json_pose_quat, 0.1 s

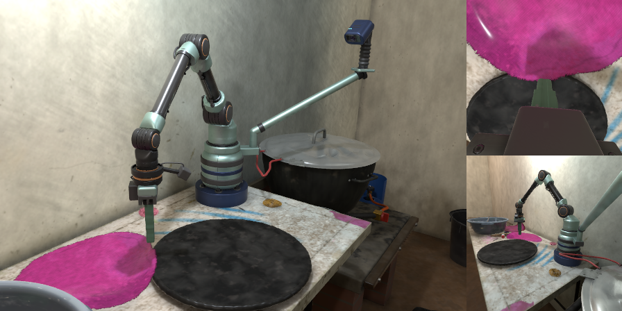R 391 -215 83, 0 0 -100, -100 1 0, 0. Camera 1248 -164 558, -94 15 -31, 15 99 2
{"arm": {"position": [0.391, -0.215, 0.083], "rotation": [0.001, 0.703, -0.711, -0.002], "gripper": 0.000}}

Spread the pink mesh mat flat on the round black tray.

{"arm": {"position": [0.392, -0.214, 0.076]}}
